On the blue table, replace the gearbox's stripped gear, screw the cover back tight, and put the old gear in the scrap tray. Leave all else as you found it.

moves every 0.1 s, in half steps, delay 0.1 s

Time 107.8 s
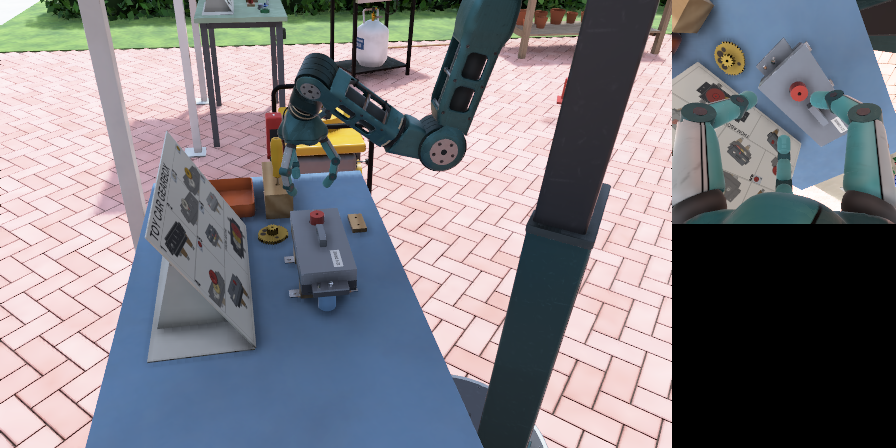C532 R486632500503600496546495411071t500456652i538522652m462522653e550606488

R471470594504518500500
R470472596504516500500
R470474596502516500500
R470476596502514502500
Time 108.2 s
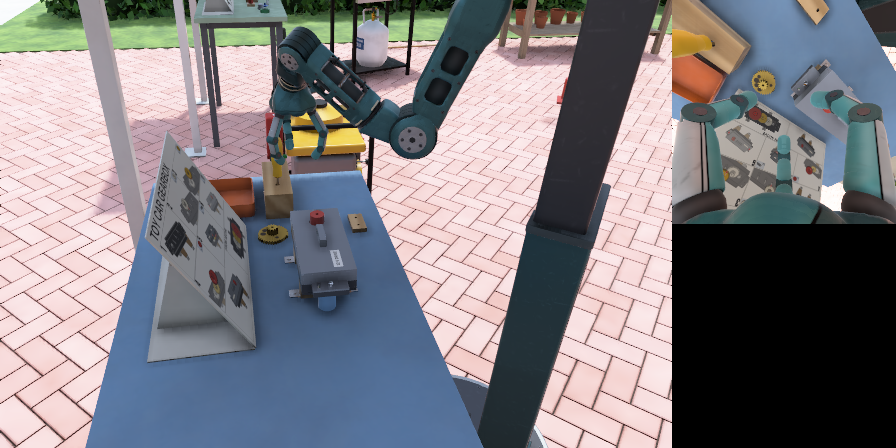C532 R480626521503600498533497406071t500456652i538522652m462522653e539603494

R470478598504512502500
R470480598504510502500
R470484598502508502500
R470488598502508502500
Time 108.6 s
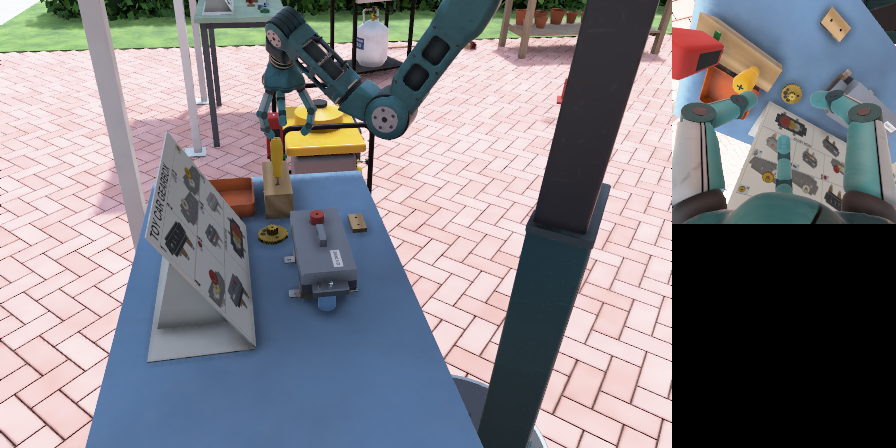C532 R474621540502600498524498403071t500456652i538522652m462522653e529597505

R468492598502508502500
R468496600504506502500
R471500588504504502500
R478504571
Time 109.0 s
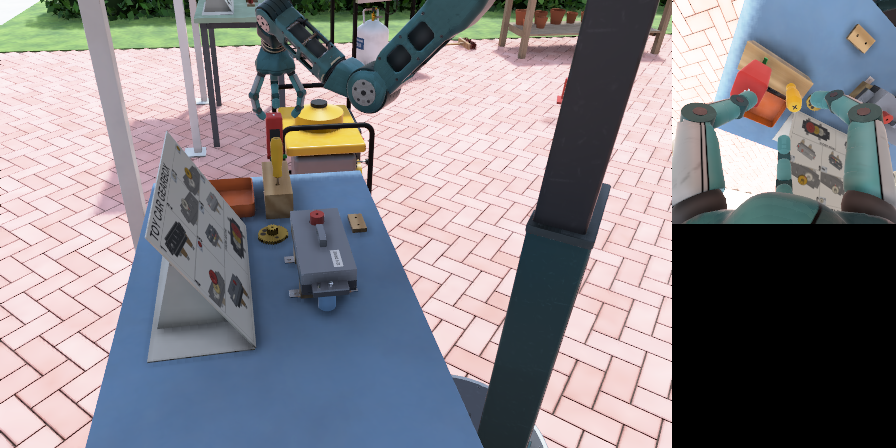C532 R467619565501600499518499402071t500456652i538522652m462522653e521588517

R485504547502502502500
R493502520
R498500504
hold
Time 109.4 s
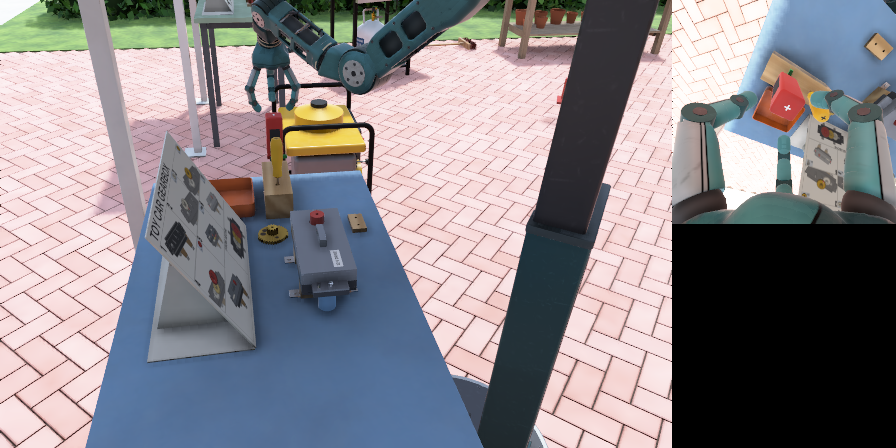C532 R463620577500600499517499401071t500456652i538522652m462522653e518582523

hold
hold
hold
hold
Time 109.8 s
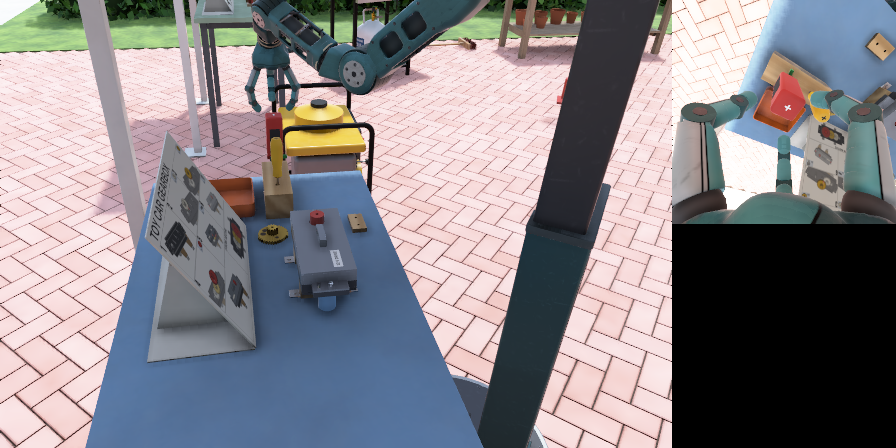C532 R463620576500600500517500401071t500456652i538522652m462522653e518582523

R500526498t500505500i496498500m504497500
R500552496500502500500
R500570498t500505500i496498500m504497500
R498576500t500504500i496498500m504498500
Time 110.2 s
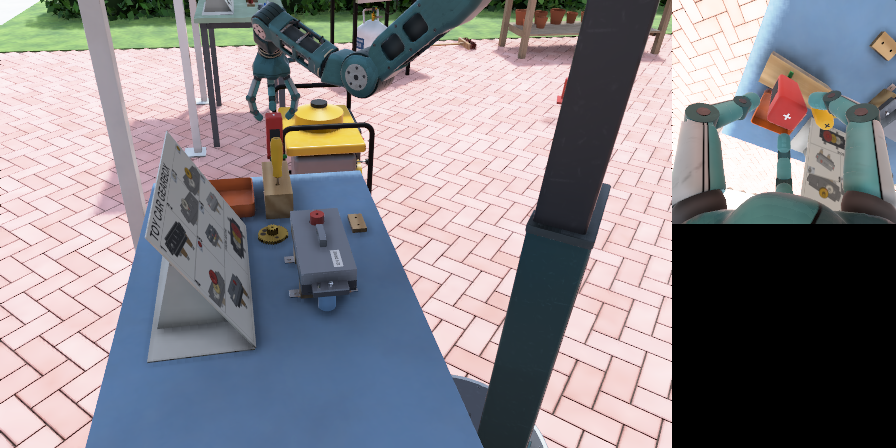C532 R463627576500600500516500401064t500460652i535520652m465520653e519584522

R500580500t500507499i491495498m509495498
R500576500t500502500i498499500m502499500
R498564502t500506499i493496498m507496498
R498546502t500498501i502501501m498501501
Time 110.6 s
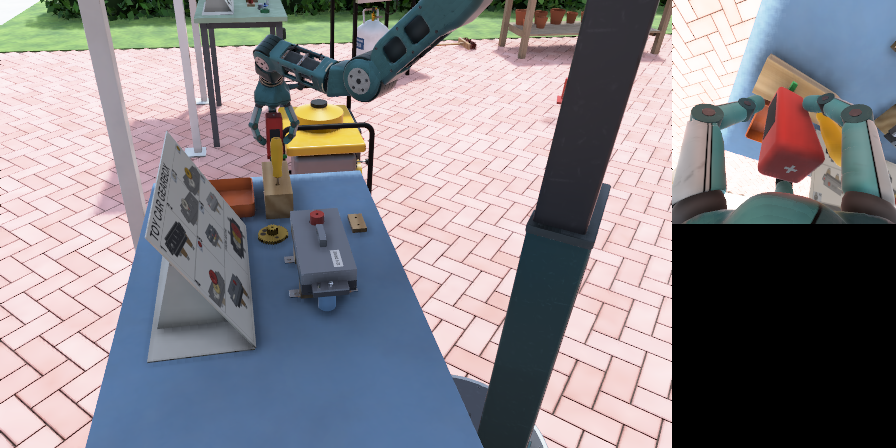C532 R463644576500600499516499401052t500465652i530517652m471517652e520585521

R500522500
Ri503502501m496502501
Rt500499500
R500500500
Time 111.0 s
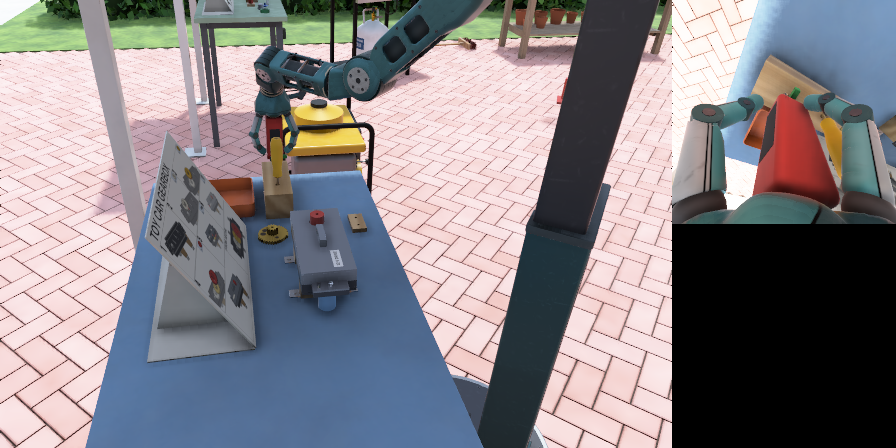C532 R463649576500600500516500401056t500464653i531518652m469518653e520585521

Rt500504500i498499500m503498500
Rt500506500i496498500m505497500
hold
Rt500506500i496498500m505497500
Rt500506500i499500500m501500500
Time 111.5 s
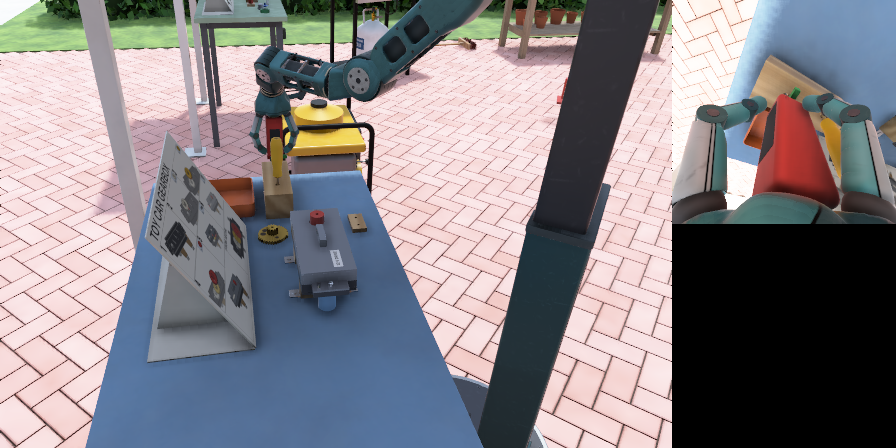C532 R463649576500600500516500401048t500469653i529517652m472516653e520585521

Rt500506500
Rt500506500
Rt500505500
Rt500501500m502499500
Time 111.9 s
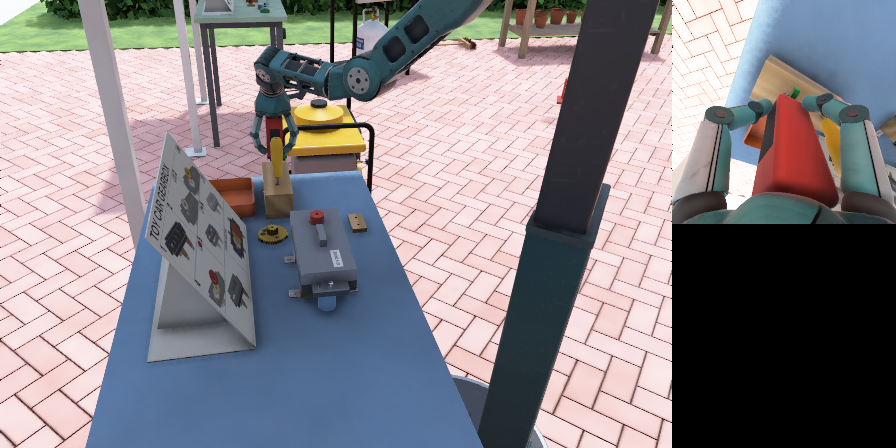C532 R463649576500600500516500401044t500476653i529517653m472516653e520585521

Rt500510495i485491494m516491494
Rt500521489i472484486m529484485
Rt500528484i464479478m536479477
Rt500526485
hold
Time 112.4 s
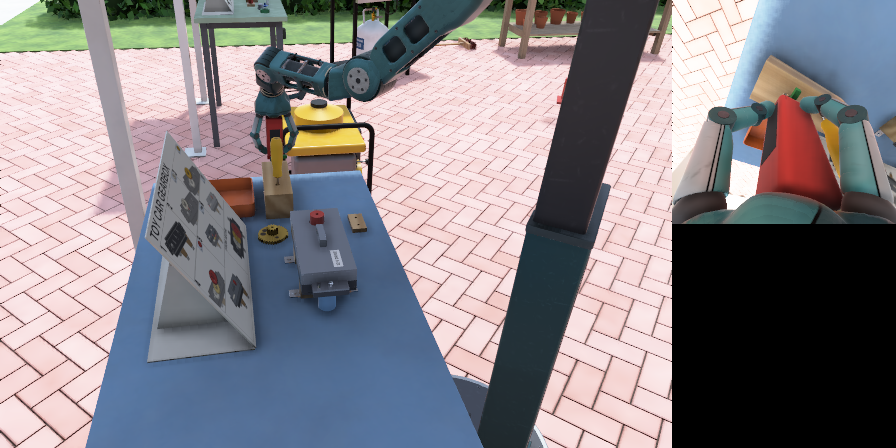C532 R463649576500600500516500401037t500480651i526515652m474515652e520585521

Ri466481479
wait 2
R500490500
R500480500
R500462498
R500450498
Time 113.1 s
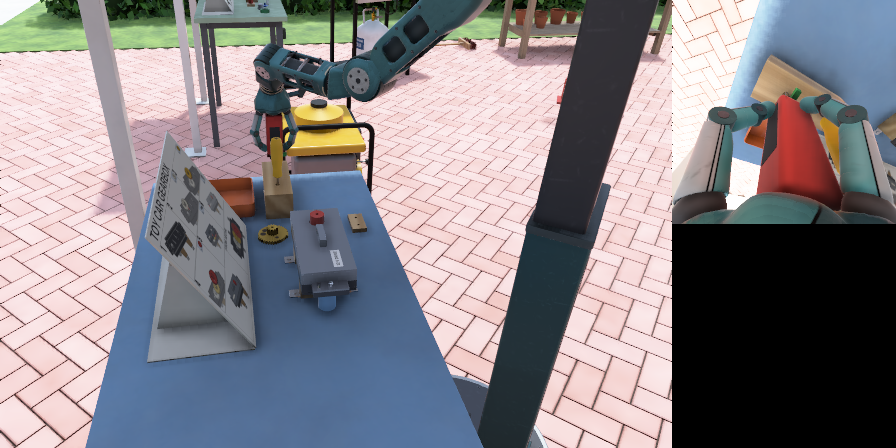C532 R463648576500600500516500401037t500480651i526515652m474515652e520585521

R500452500
R500464502
R500480502
R500494500
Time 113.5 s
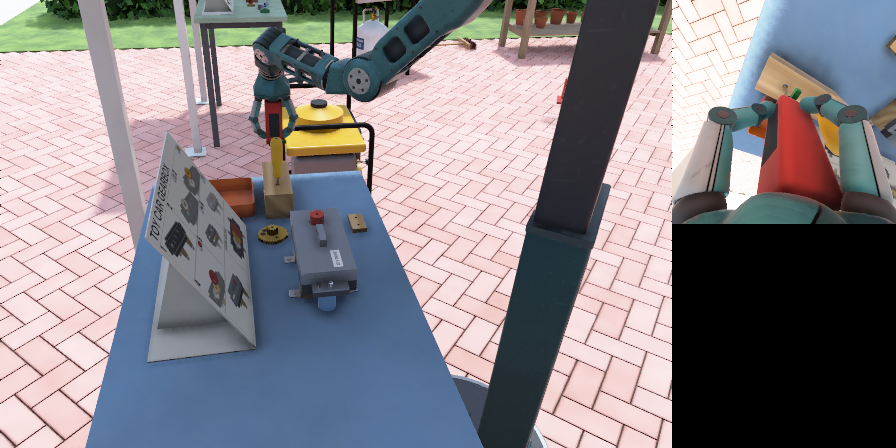C532 R463638576500600500516500401037t500480651i526515652m474515652e520585521

hold
Rt500524487i465481479m535481478
R500494500i465481479m535481478
R500474500i465481479m536481478
R504452496i465482479m536481478
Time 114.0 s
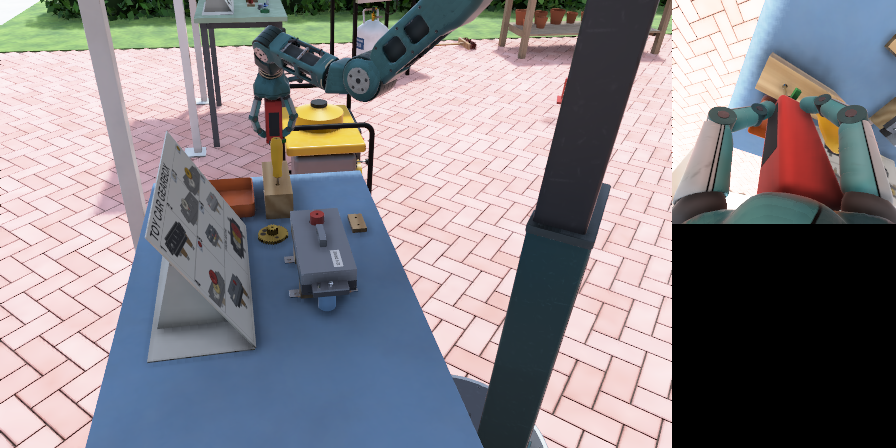C532 R463637576500600500516500401037t500480651i526515652m474515652e520585521

R523440477500506500500i465482479m536481478
R545440454500510500500i465482479m536481478
R562460433500510500500i465482479m536481478
R569486418498510498500i465482479m536481478
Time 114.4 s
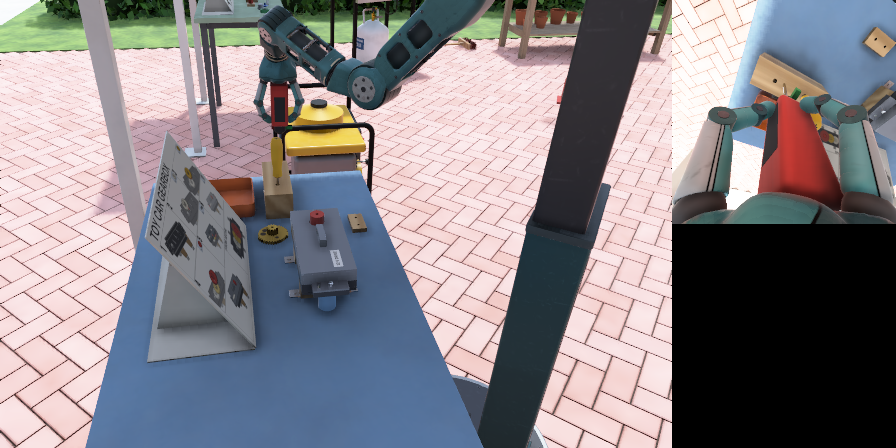C532 R467626572499600500512500401037t500480651i526515652m474515652e523588519

R554506405498504498500i465482479m536481478
R532518396i465482479m536481478
R514528395498494498500i465482479m536482478
R500534394498490498500i465482479m536482478
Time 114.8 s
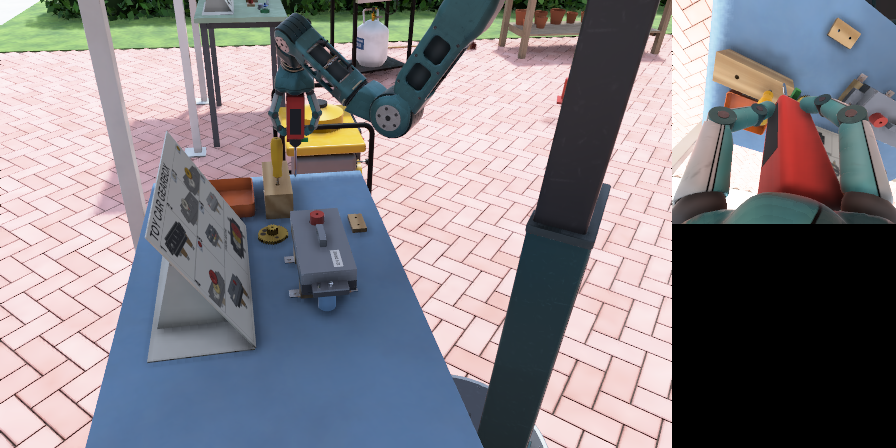C532 R479627549499600500509501400037t500480651i526515652m474515652e533598507

R488538395498488498500i465482479m536482478
R484538397500486500500i465482479m536482478
R480540399500486500500i465482479m536482478
R476540400498486500500i465482479m536482478
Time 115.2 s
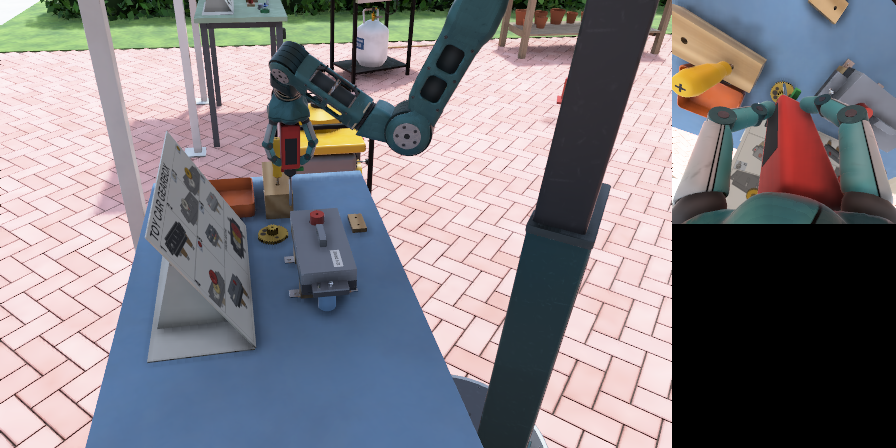C532 R477634529500600501517501402037t500480651i526515652m474515652e539603496

R474540400498484500500i464482479m536482478
R471538404498484500500i464482478m536482477
R477532419498486500500i464482478m536482477
R484524437498490500500i464482478m536482477
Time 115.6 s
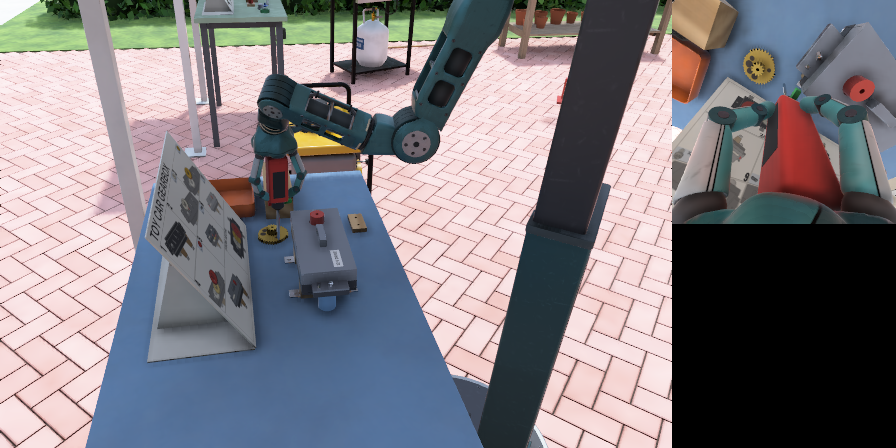C532 R471644507500600500529500404037t500480651i526515652m474515652e540603489

R490512465i464483478m536482477
R497502490i464483478m536482477
Ri464483478m536482477
Ri464483478m536482477
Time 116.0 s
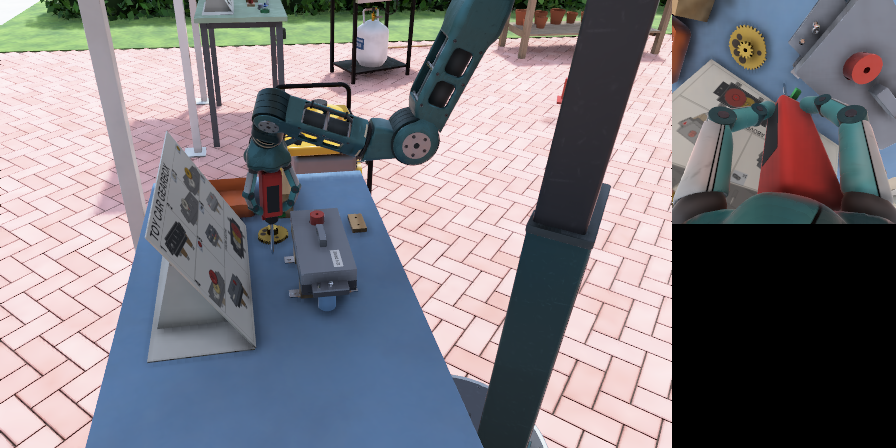C532 R469647498500600500533500406037t500480651i526515652m474515652e539603486

Ri464483478m536482477
Ri464483478m536482477
Ri464483478m536482477
Ri464483478m536483477
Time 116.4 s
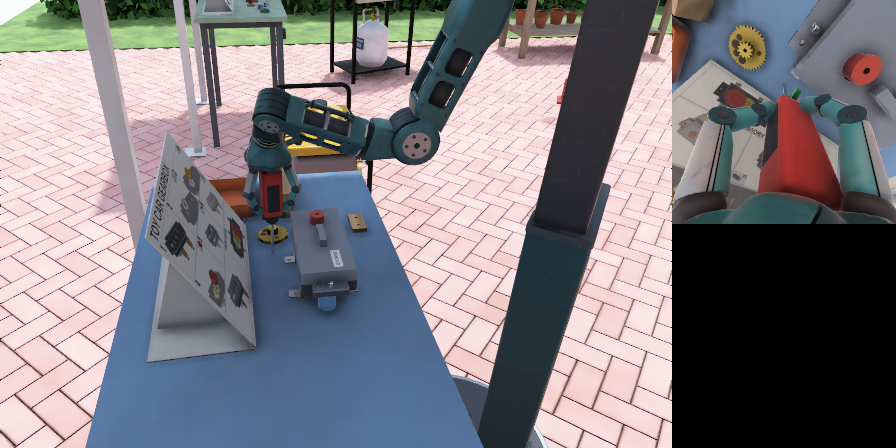C532 R469647498500600500533500406037t500480651i526515652m474515652e539603486

Rt500523487i464483478m536483477
Ri464483478m536483477
Ri464483478m536483477
R506500500i464483478m536483477
R512502503i464483478m537483477
R514502505i464483478m537483477
R516500505i464483478m537483478
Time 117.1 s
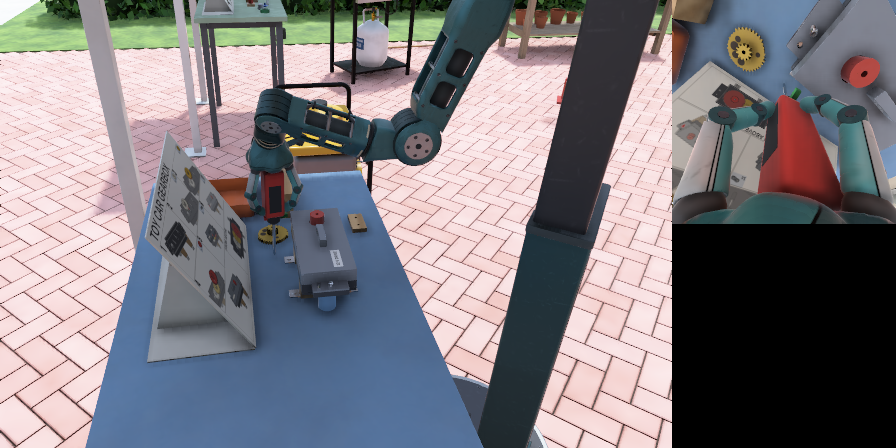C532 R470648498500600500533500406037t500480651i526515652m474515652e540603486

R516500505i464483478m537483478
R514500505t500523488i464483478m537483478
R512498505i464483478m537483478
Ri463483478m537483478
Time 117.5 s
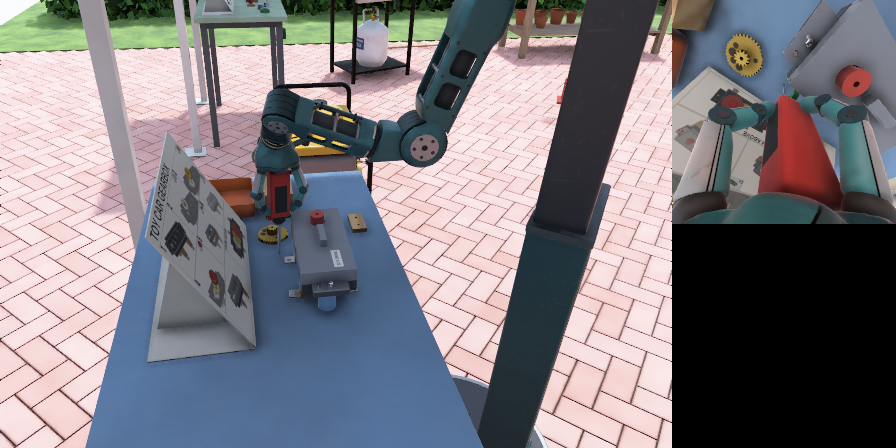C532 R473648499500600500533500406037t500480651i526515652m474515652e543604487

Ri463483478m537483478
Ri463483478m537483478
R498498498i463483478m537483478
R492498496i463483478m537483478
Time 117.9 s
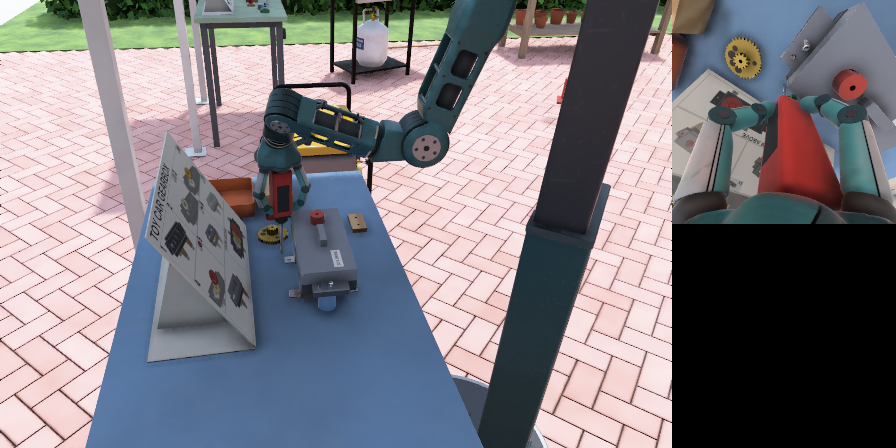C532 R473648499500600500533500406037t500480651i526515652m474515652e543604487

R484496495i463483478m537483477
R478488493i463483478m537483477
R479480489500498500500i463483478m537483477
R493474478500488500500i463483477m537483477
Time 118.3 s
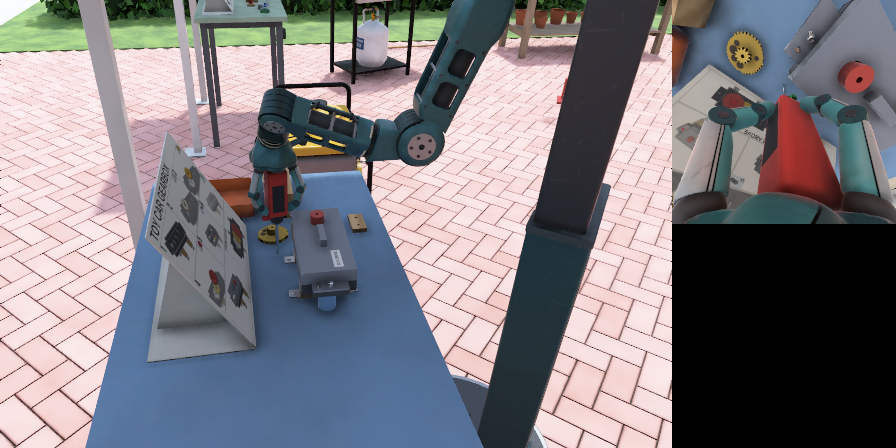C532 R470647498500600500533500406037t500480651i526515652m474515652e540603486

R510466465500476500500i463483477m537483477
R519460453500468502500i463483477m537483477
R519456447500464502500i463483477m537483477
R521458447500464500500i463483477m537483477
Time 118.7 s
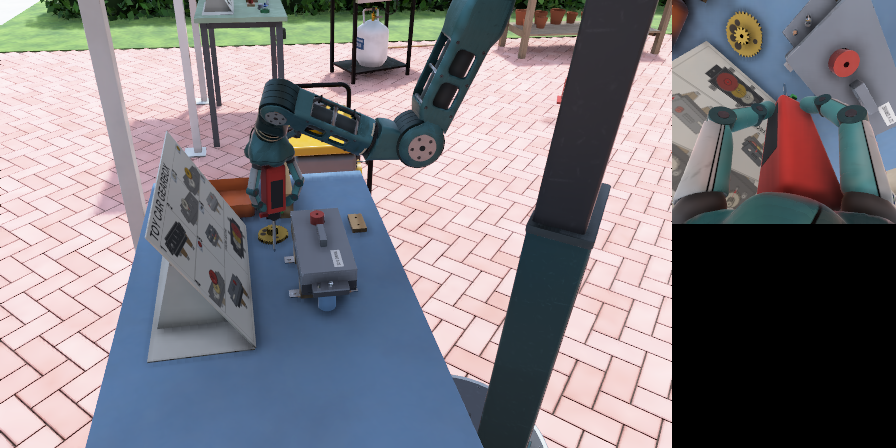C532 R470642493500600500544500410037t500480651i526515652m474515652e541604484

R519458447500464498500i463483477m537483477
R519458447498464498500i463483477m537483477
R519458449498464500500t500522488i463483477m537483477
R521460449500464500500i463484477m537483477
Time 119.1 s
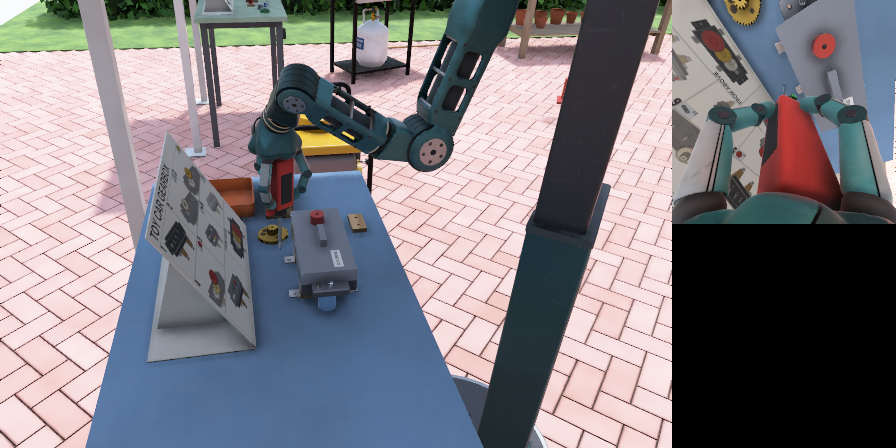C532 R475631479500600500570500428037t500480651i526515652m474515652e544604482

R523460449500464500500i463484477m537483477
R525460449498464500500i463484477m537483477
R525462451498464498500i463484478m538483477
R525464453500464498500i463484478m538483477
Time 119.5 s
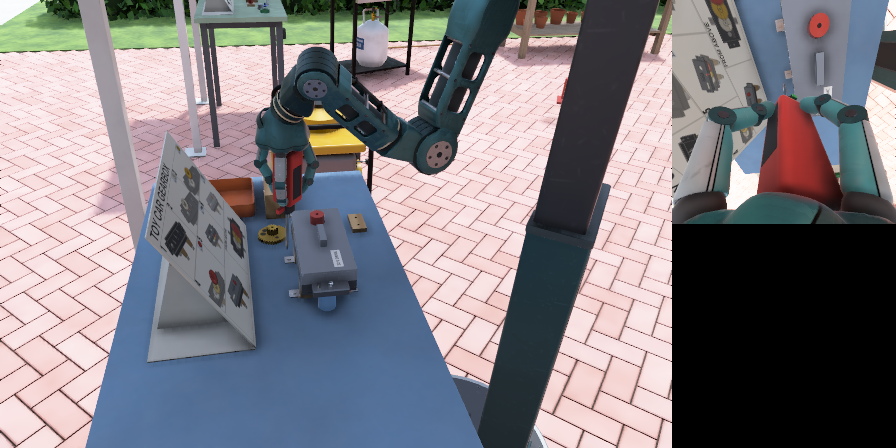C532 R480623468499600500587501450037t500480651i526515652m474515652e545604479

R527466453498464500500t500522489i463484478m538483477
R533468454498464500500i463484477m538483477
R537472456500464500500i463484477m538483477
R542480458500464500500i463484477m538483476
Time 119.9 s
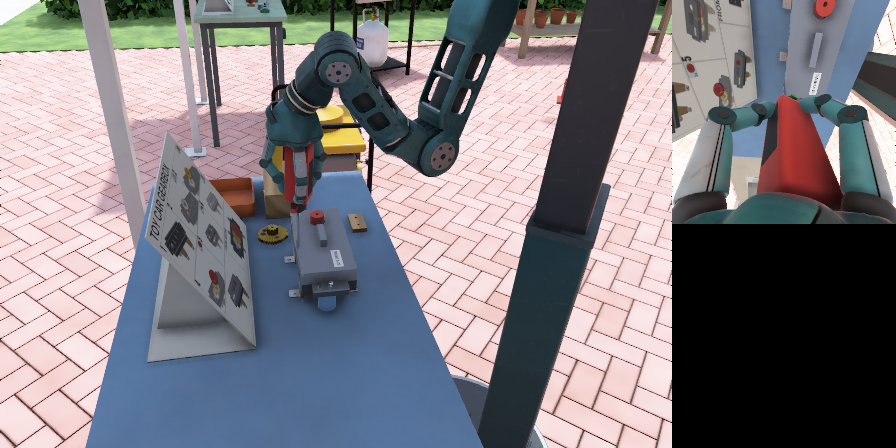C532 R486616458500600500597500476037t500480651i526515652m474515652e545604476

R548490465498464498500i463484477m538483476
R552506469498464498500i463484477m538484476
R548524475500466500500i463484477m538484477
R533540484500472500500i463484477m538484477
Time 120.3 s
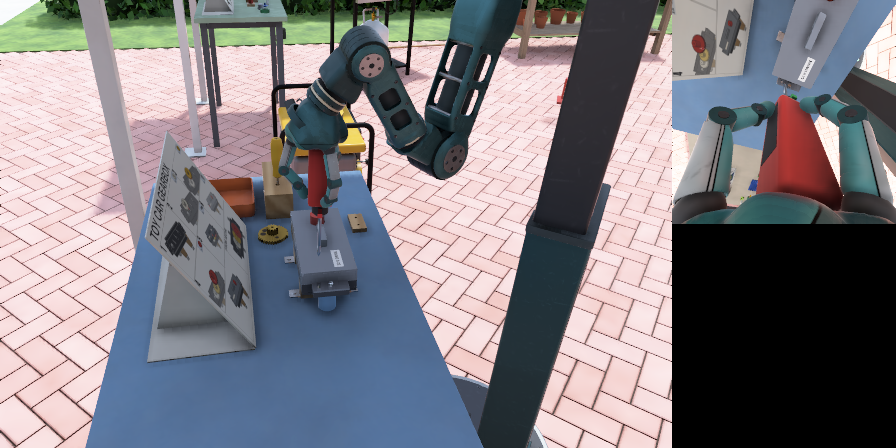C532 R496614449500600500600500504037t500480651i526515652m474515652e550605476

R519548491498478498500i463484477m538484477
R506532496498488498500i462484477m538484477
Ri462484477m538484477
R500500500i462484477m538484477
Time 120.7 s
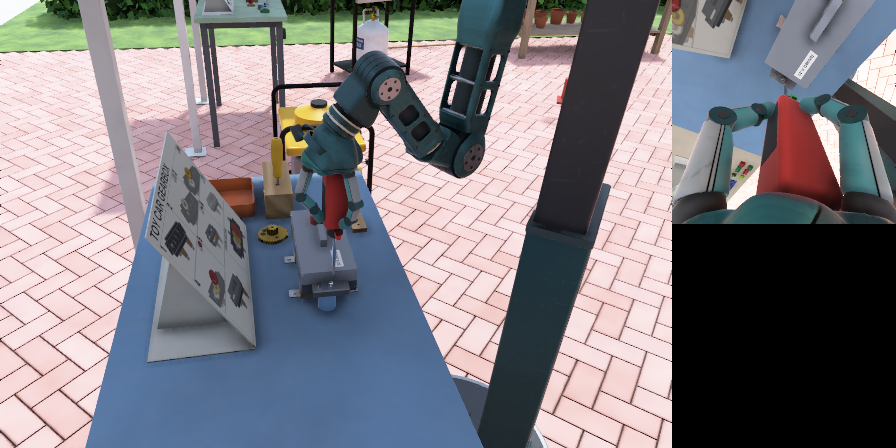C532 R501622447501600500598499520037t500480651i526515652m474515652e559607481

Ri462484477m538484477
Ri462484477m538484477
R500496502i462484477m538484477
Ri462484477m538484476
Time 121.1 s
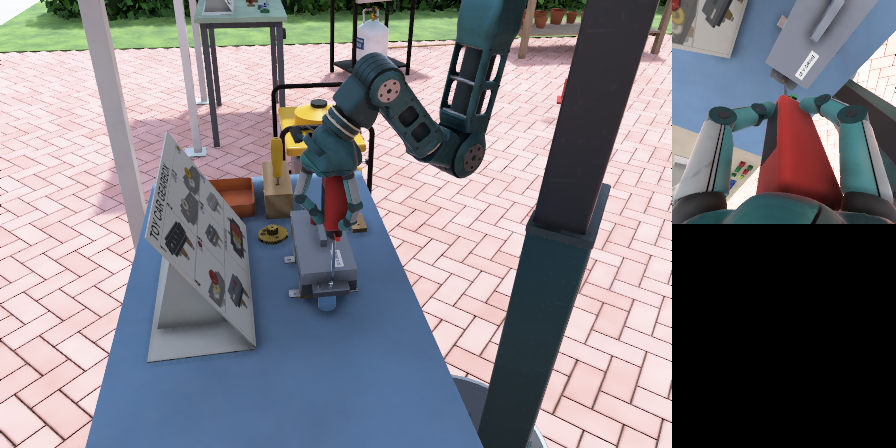C532 R501623447500600500598500521037t500480651i526515652m474515652e559607481

R500498500i462484477m538484476
Ri462484477m538484476
Ri462484477m538484476
R500500500i462484477m538484476
R494510498504500498500t500521489i462484477m538484476
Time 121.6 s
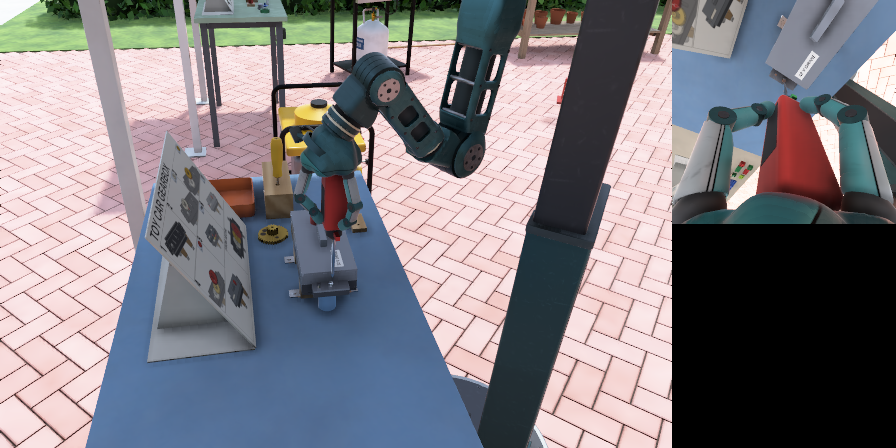C532 R501623447500600500598500521037t500480651i526515652m474515652e559607481

R490522495506500496500i462484477m538484476
R492524496i462484477m538484476
R498520498i462484476m538484476
R502514500i462484476m538484476
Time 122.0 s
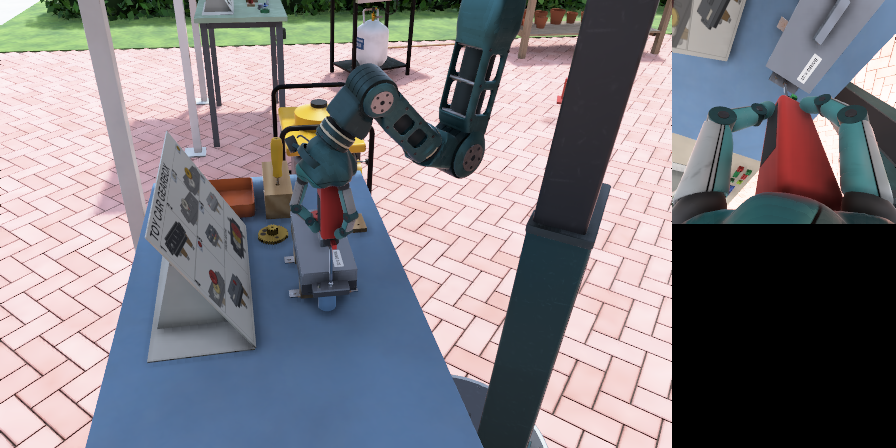C532 R499627446502600502598498521037t500480651i526515651m474515652e558607481

Ri463485478m537485478
Ri463485479m537485478
Ri463485479m537485478
Ri463485479m537484478
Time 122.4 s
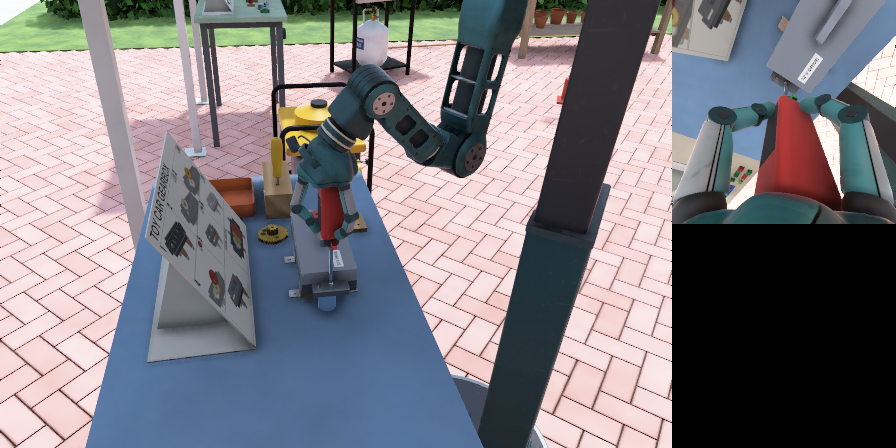C532 R500627446501600502598498521037t500480651i526515651m474515651e559607481

Ri463485479m538484478
Ri463485479m537484478
Ri463485479m537485478
Ri463485479m537485478
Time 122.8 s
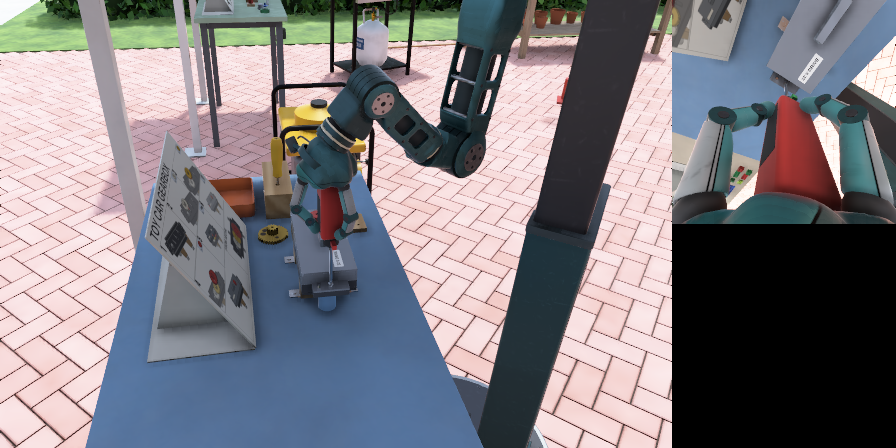C532 R500627446501600502598498521037t500480651i526515651m474515652e559607481

Ri463485479m538485478
Ri463485479m538484478
Ri463485479m538485478
R502512502i463485479m537485478
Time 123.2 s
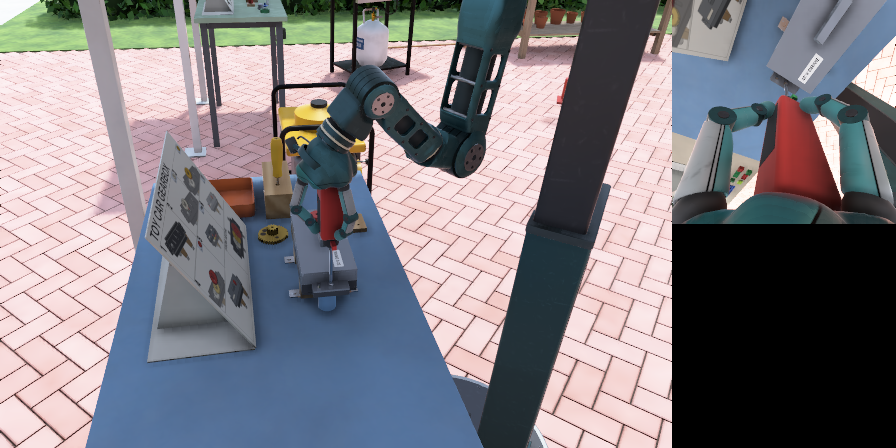C532 R500627446501600502598498521037t500480651i526515651m474515652e559607481

Rt500521490i463485479m537485478
Ri463485479m538485478
Ri463485479m538485478
Ri463485479m538485478
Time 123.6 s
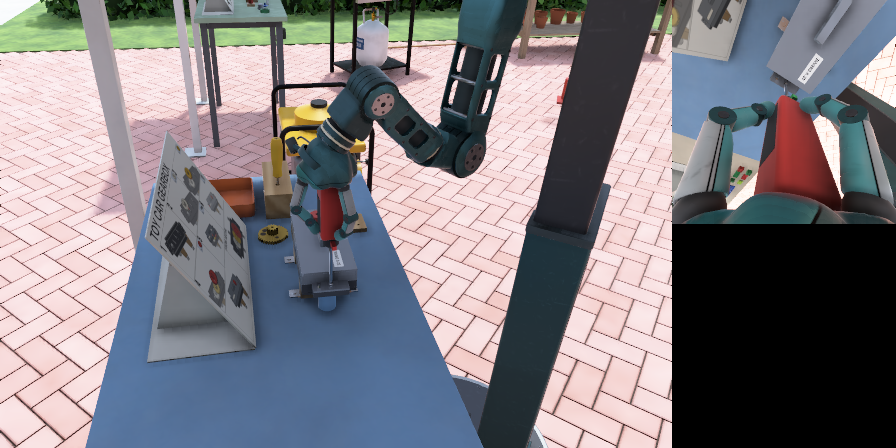C532 R500627446501600502598498521037t500480651i526515651m474515652e559607481

R502512502i463485479m537485478
Ri463485479m537485478
Ri463485479m538485478
R502512500i463485479m538485478
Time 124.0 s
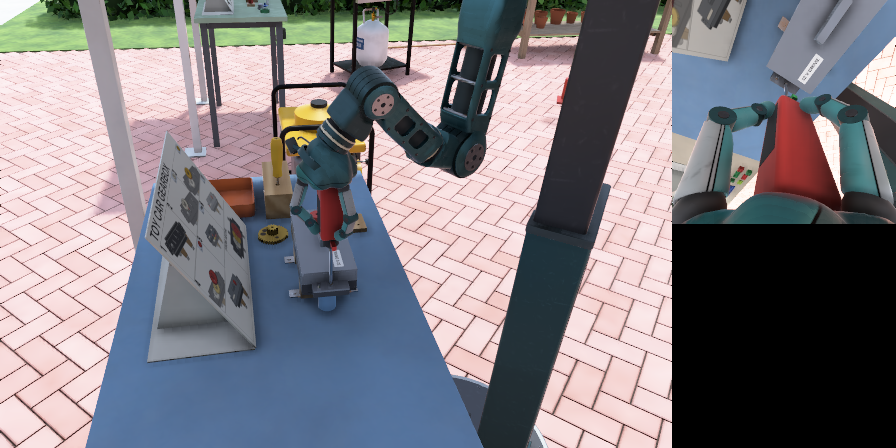C532 R500628446501600502598498521037t500480651i526515651m474515651e559607481

Ri463485479m538485478
R502512502i463485479m538485478
Ri463485479m538485478
R502512502i463485479m538485478
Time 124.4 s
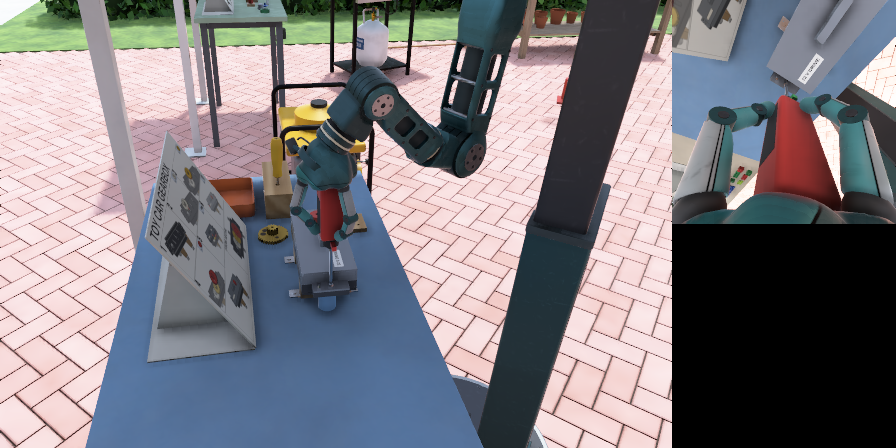C532 R500628446501600502598498521037t500480651i526515651m474515652e559607481

Ri463485479m538485478
R502512502i463486479m538485478
Rt500520490i463486479m538485478
R502514502i463486479m538485478
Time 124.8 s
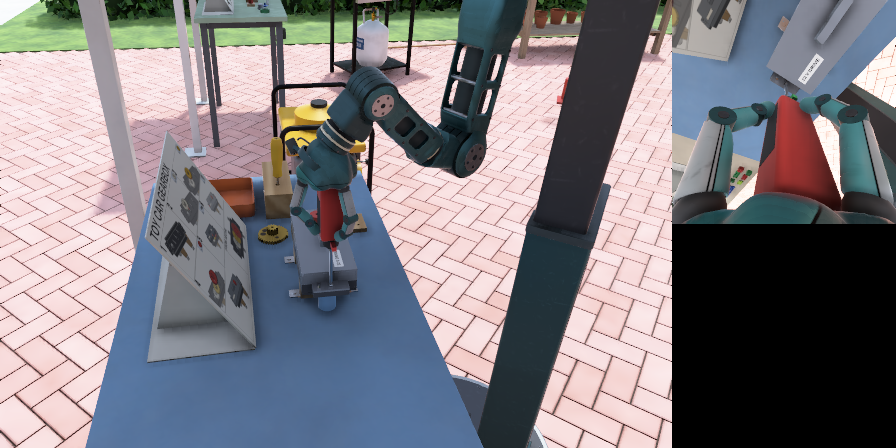C532 R500628446501600502598498521037t500480651i526515651m474515652e559607481

Ri463486479m538485478
Rt500525485i467481480m534480479
R502512500500500498500
hold
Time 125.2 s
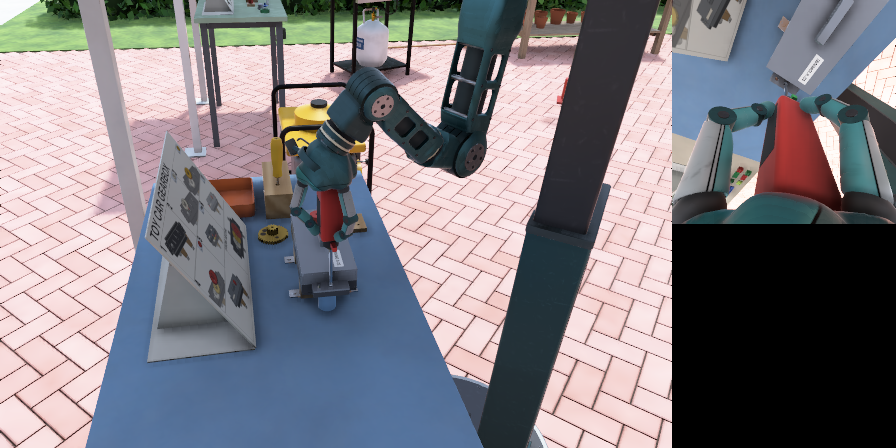C532 R500628446501600502598498521037t500480651i526515651m474515651e559607482

hold
Rt500523487
hold
hold
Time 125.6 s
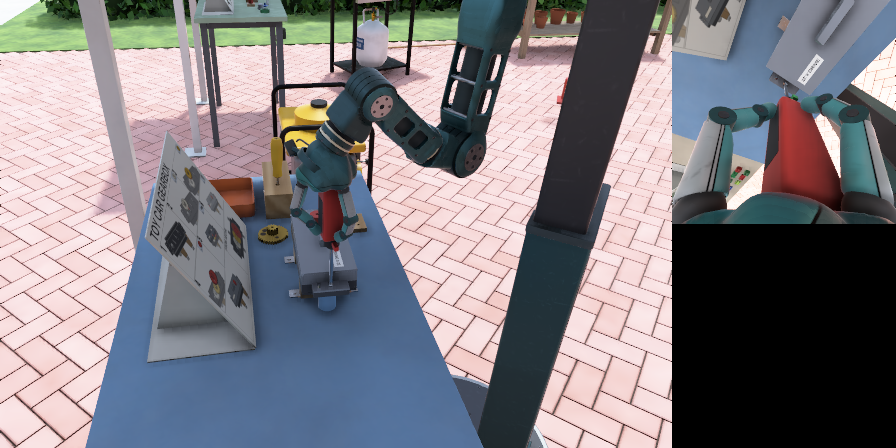C532 R500628446502600502597498522036t500482650i527516651m475514651e559607481

hold
hold
hold
hold
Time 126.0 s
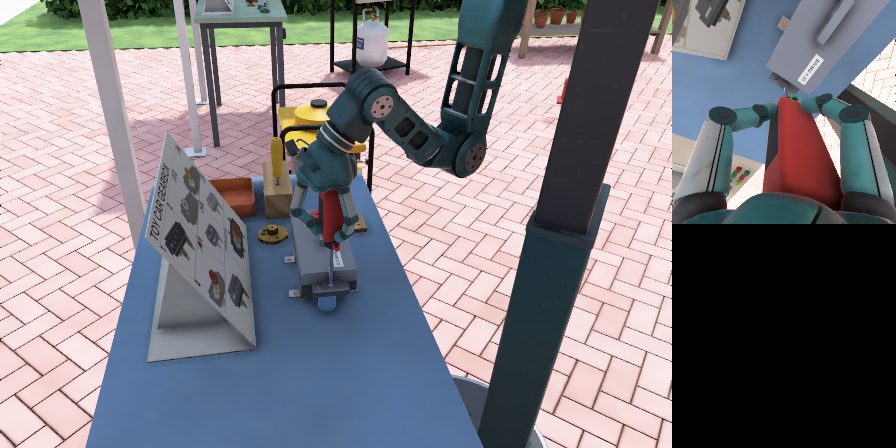C532 R500628446502600503597498522036t500482650i527516651m475514651e559607481

R502504502500500500500t500521489i465480480m534482479
R502500502500496500500m534482479
R500496502i465481480m535482479
R500486502i464480479m535482479
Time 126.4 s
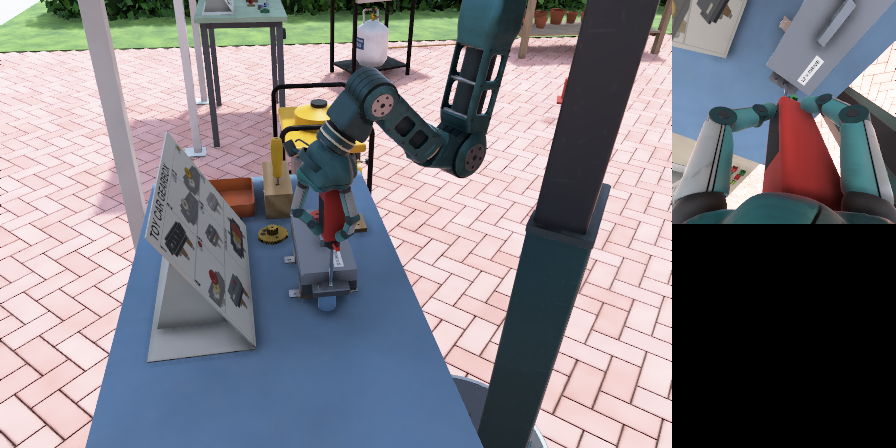C532 R500628446502600503596497526036t500482650i527516651m475514651e559607482

R500460502498504500500i464480478m535482478
R494430506498508502500i464480478m535482478
R477400517498516502500t500523486i465480478
R464412532500524500500
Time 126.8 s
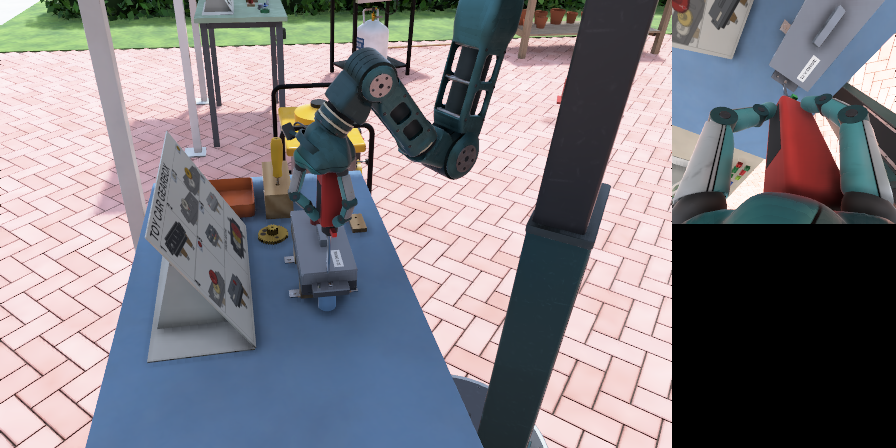C532 R498618447501600502597498522036t500482650i527516652m475514652e555606479

R441444547500532500500
R426476562502536500500
R437496579502538500500
R459502590500538500500
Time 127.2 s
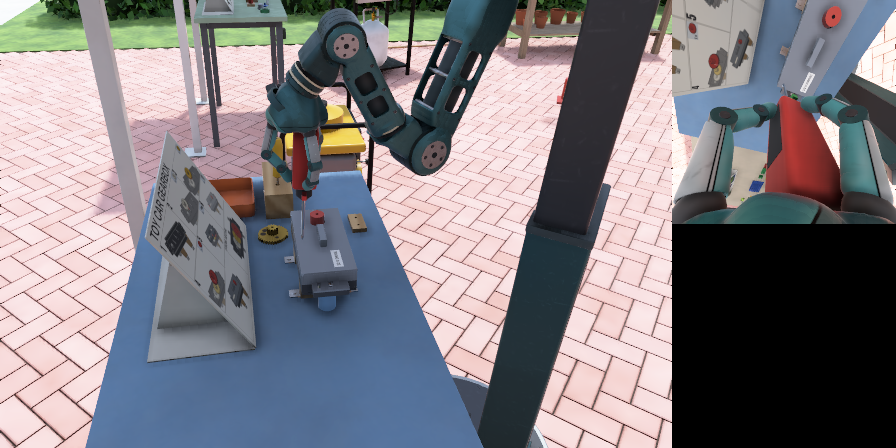C532 R485609458501600501600499498035t500482650i527516652m475514652e541602474

R484504597500540502500
R502504598502538502500
R514506597502538502500
R523506595500538502500
